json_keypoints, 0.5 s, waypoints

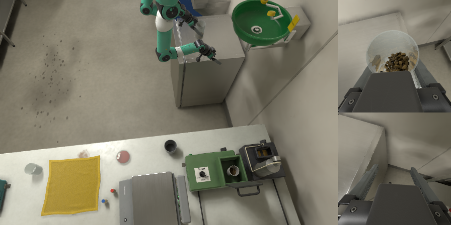R 364 -142 167, 67 10 -74, 16 -99 0, 80. L 314 132 179, 67 -14 -73, -21 -98 0, 71. Base. Camera -143 -1033 1273, 7 43 -90, 98 -17 0
{"right": {"points": [284.3, -154.7, 256.0, 356.6, -93.0, 167.3, 372.2, -191.7, 167.6]}, "left": {"points": [233.2, 149.0, 266.3, 304.0, 87.5, 178.7, 323.1, 176.5, 178.9]}, "base": [0.0, 0.0, 0.000]}

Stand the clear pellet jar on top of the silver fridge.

{"right": {"points": [284.5, -154.5, 256.0, 356.7, -92.7, 167.3, 372.3, -191.4, 167.6]}, "left": {"points": [241.2, 178.8, 244.0, 319.3, 127.1, 157.4, 327.9, 213.1, 156.9]}}
